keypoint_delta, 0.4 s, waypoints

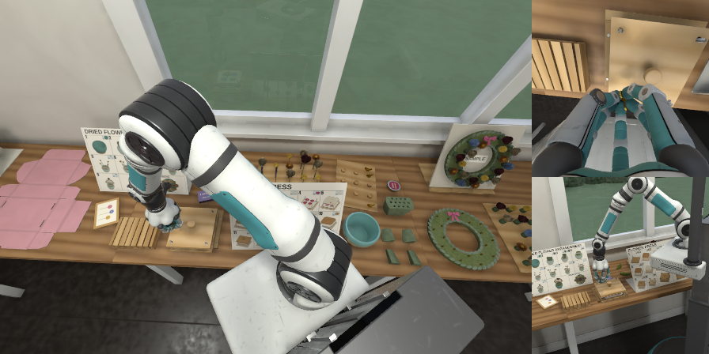R -349 808 352, -3 100 -1, 63 1 -78, 6, tips 0 -10 147, 16 -5 146, 9 12 147, -4 7 148, -9 -3 147. Base. Camera 942, 0 82 58, 100 0 0

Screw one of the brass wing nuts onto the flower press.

R479517452509500495508499511t500510495i488506493m493486491r510485489l515505490 B500500500
